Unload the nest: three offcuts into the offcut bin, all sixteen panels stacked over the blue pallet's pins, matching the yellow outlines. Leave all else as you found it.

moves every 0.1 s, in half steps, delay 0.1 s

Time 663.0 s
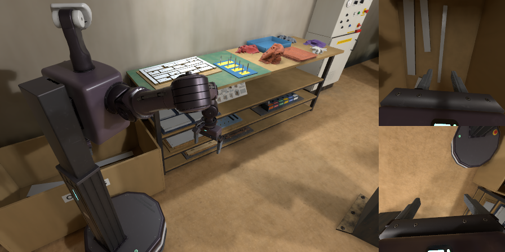C537 R515676437500600500418500557110e496570375 L301798552500600499550499414046e337673508

hold
L497486510502500500488
L491472523
L484454542
L480438560
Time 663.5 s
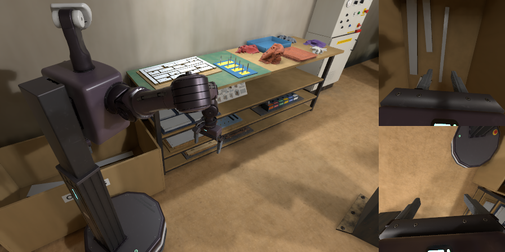C537 R515676437500600500418500557110e496570375 L299793557500600500550500414042e339674508

R498498498 L477426570
L477422570
L479420568
L481418566
L484416564
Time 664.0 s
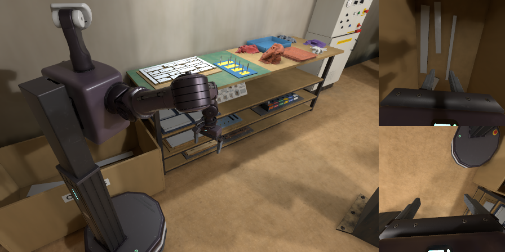C537 R515676437500600500418500557110e496570375 L294772576500600500550500414034e340671514

L488414563
L490412559500498500500
L495410558
L497408554
L500406550
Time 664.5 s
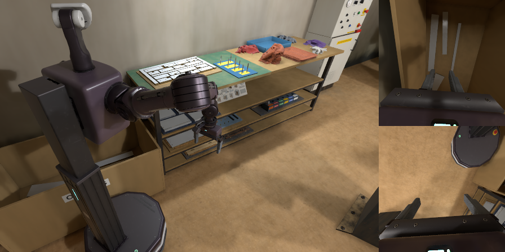C537 R515676437500600500418500557110e496570375 L292747592500600500551500414034e338666521

L502404549500498500500
L506404547
L509404541500498498500
L509402537
L514398536500498500500
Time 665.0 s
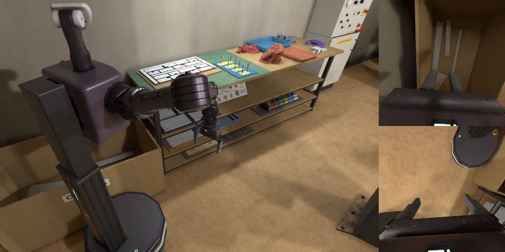C537 R515676437500600500418500557110e496570375 L294721605500600500553500415034e334661527

L516398532500498500500
L519400529500498500500
L519400527
L519404523500498500500
L518414518
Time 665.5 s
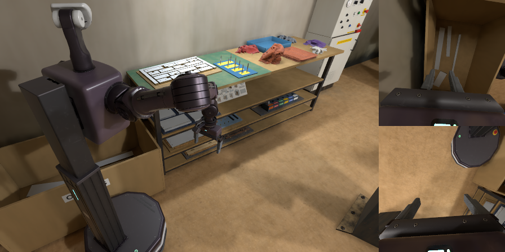C537 R515676437500600500418500557110e496570375 L299694613499600500554501416034e329654533

L513438512500498498500
L507462505
L504482502
hold
hold
